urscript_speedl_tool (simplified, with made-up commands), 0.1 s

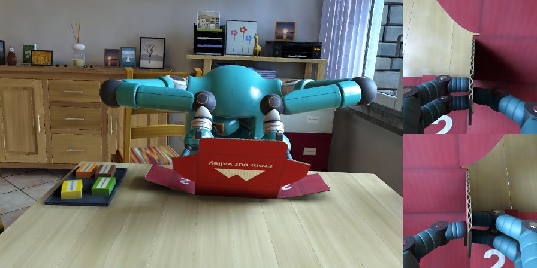R -3 383 1014, -7 87 -48, -100 -7 3, 0, tips 0 -10 127, 12 6 129, -12 5 130. L 225 383 1001, 4 87 -49, -100 7 4, 0, tips 0 10 127, 12 -6 129, -12 -5 129. Base. Camera 422, 1 24 97, 100 -3 0

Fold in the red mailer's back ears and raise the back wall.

right: speedl(in_tool([-0.037, -0.001, 0.030, -0.23, -0.29, -0.09]), a=5)
right: rq_move(255)
right: set_thumb([0.000, 0.000, 0.000])
right: set_index([0.000, 0.000, 0.000])
right: set_middle([0.000, 0.000, 0.000])
left: speedl(in_tool([-0.040, 0.002, 0.026, 0.22, -0.32, 0.09]), a=5)
left: rq_move(255)
left: set_thumb([0.000, 0.000, 0.000])
left: set_index([0.000, 0.000, 0.000])
left: set_middle([0.000, 0.000, 0.000])
set_base([0.000, 0.000, 0.00])
